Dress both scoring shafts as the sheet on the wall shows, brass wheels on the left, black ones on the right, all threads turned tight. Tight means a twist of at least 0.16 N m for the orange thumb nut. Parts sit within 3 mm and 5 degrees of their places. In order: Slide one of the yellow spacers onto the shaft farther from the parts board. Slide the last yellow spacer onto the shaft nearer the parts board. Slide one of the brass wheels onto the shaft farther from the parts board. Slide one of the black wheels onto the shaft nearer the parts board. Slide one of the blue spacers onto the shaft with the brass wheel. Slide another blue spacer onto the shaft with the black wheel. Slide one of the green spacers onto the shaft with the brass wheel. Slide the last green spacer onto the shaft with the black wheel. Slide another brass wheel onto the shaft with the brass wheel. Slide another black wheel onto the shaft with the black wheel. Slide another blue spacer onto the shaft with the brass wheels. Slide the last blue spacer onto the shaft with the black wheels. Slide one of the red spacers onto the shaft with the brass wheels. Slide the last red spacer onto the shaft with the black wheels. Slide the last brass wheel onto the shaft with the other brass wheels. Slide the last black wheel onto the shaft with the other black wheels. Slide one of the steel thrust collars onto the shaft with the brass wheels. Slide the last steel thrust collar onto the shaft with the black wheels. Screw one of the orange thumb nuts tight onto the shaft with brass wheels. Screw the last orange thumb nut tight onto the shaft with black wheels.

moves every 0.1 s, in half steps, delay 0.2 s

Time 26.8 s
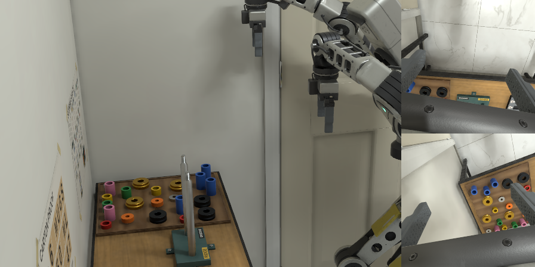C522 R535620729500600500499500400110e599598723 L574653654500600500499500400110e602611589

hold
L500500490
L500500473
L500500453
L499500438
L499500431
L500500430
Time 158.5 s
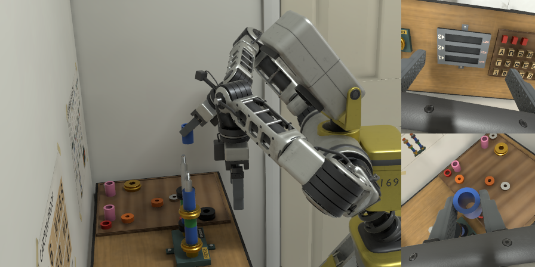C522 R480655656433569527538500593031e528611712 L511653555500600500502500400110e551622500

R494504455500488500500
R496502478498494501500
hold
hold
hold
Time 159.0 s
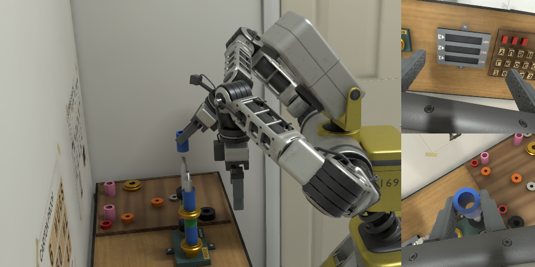C522 R477654640430570516521500598031e523609702 L511653555500600500502500400110e551622500

hold
R501514502
R500530503
R500544503
R501552502
R502564499
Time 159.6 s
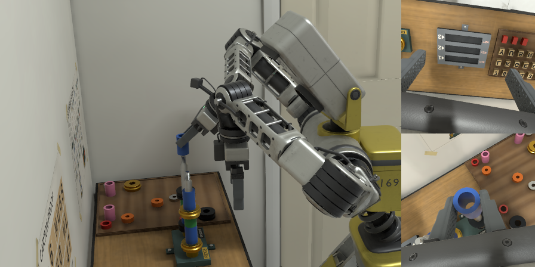C522 R477657640430569515521500598031e522610703 L511653555500600500502500400110e551622500

R500572500e477520490
R500578500e476522488
R501574502
R500554500
R500532500
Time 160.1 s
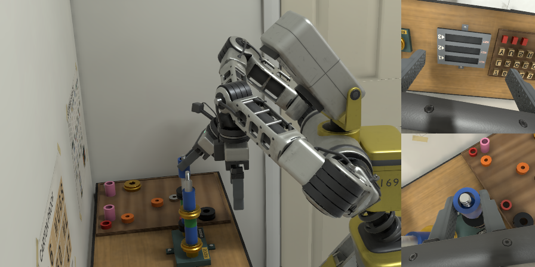C522 R477675640430569515521500598031e517615700 L511653555500600500502500400110e551622500

hold
R501504502
hold
hold
R500500500500500500511
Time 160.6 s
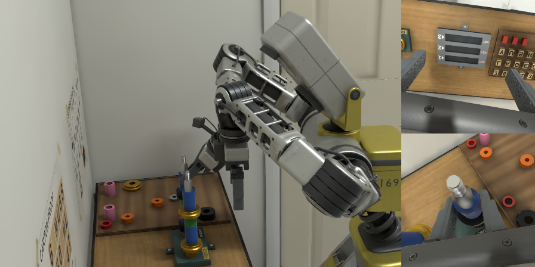C522 R477683640430569515521500598031e513619699 L511653555500600500502500400110e551622500

hold
hold
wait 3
R515494496500500493500
R531486494496500485500
R550474490495500476500
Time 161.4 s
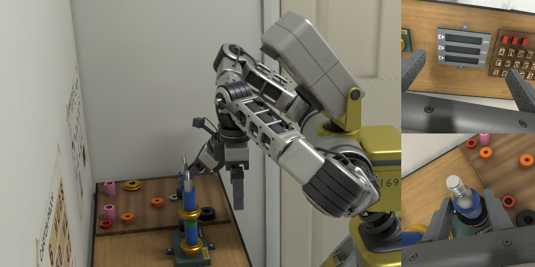C522 R477683640430569515521500598042e513619699 L511653555500600500502500400110e551622500

R563470491493498470503
R551482505493494470500
R531502524495488474500e522512553
R505524551498480477500
R486542568498472481500
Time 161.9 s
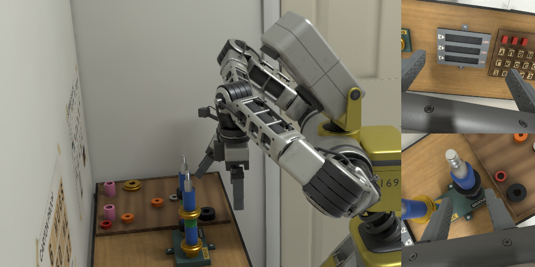C522 R490677639446583510519500598045e517617704 L511653555500600500502500400110e551622500

R474556572500468490500
R468560564501466502500
R467560547498466511500
R468558531496470518500
R468556521497474522500e533548538
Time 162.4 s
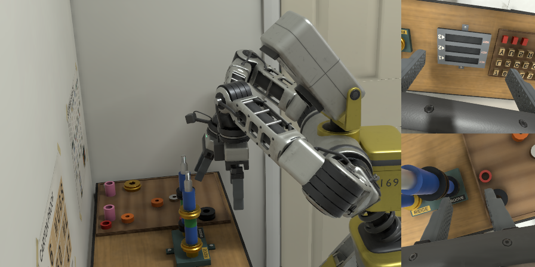C522 R486689655456590497493500600045e527632726 L511653555500600500502500400110e551622500

R469552516495474526500e536544531
R472550513492474526500
R474548512491476524500
R476542511493480520500
R482532509495484516500
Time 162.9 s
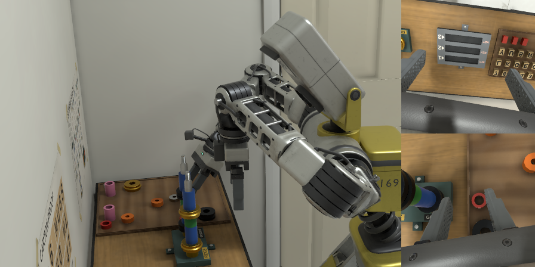C522 R478704661441578479467500594045e537646738 L511653555500600500502500400110e551622500

R489516506496492511500
hold
R500500500500500500500
hold
hold
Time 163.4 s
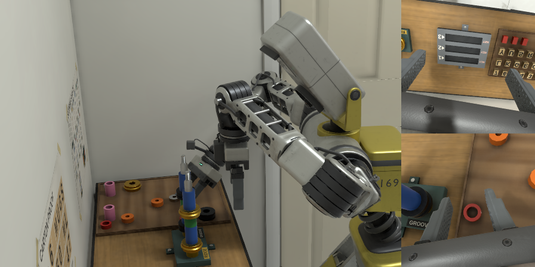C522 R474711663435569469456500590045e542653741 L511653555500600500502500400110e551622500

R500514497
R502532496
R503552498
R502562499
R500550500
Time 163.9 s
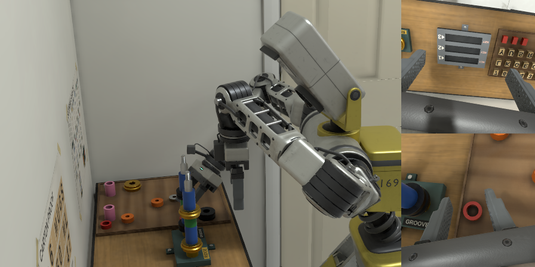C522 R474716662435570469456500590045e541654741 L511653555500600500502500400110e551622500

R500528500
R500510500
R500504500
hold
R500500500500500500476
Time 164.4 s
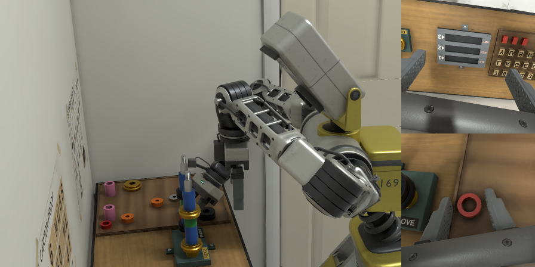C522 R474725662435570469456500590045e539659739 L511653555500600500502500400110e551622500

hold
hold
hold
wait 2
R500482500
R500462500
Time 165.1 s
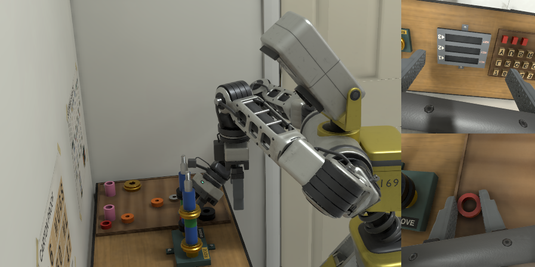C522 R474725662435570469456500590031e539659739 L511653555500600500502500400110e551622500

R500434500
R500410500
R500396500500502500500
R500392500500504500500
R500392500500504500500
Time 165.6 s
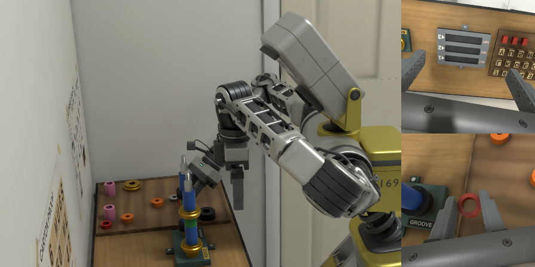C522 R474709662435569469457500590031e542654741 L511653555500600500502500400110e551622500

R499392498500504500500e506460498
R499394498500504500500
R499394498500504500500
R501394494499506498500
R501398484500506500500
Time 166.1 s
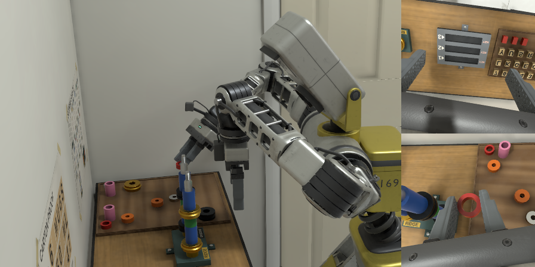C522 R474679662434569471460500592031e545645741 L511653555500600500502500400110e551622500

R505418456500508500500e462440466
R509444428500510500500e446428448
R511474407500510500500e436428431
R512494399500510500500
R514502395500510500500
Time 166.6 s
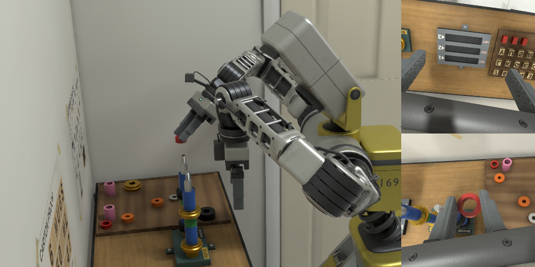C522 R476657651432570476467500594031e537630734 L511653555500600500502500400110e551622500

R514504392498510501500
R514504395498510501500e451450387
R513504403500510500500e465456389
R512502426500508500500
R507502452
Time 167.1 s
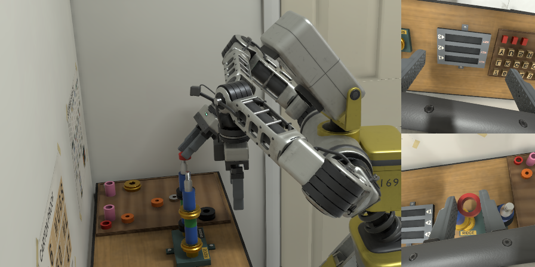C522 R479658622430570483477500597031e520615706 L511653555500600500502500400110e551622500

R503500478
R501502494500500500500
R500500500
hold
R500502500
R498512501
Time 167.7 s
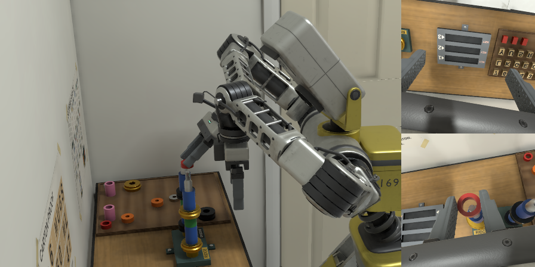C522 R481658613430570485480500598031e517611693 L511653555500600500502500400110e551622500

R498526501
R500540500
R500548500
R500552500
R500550500
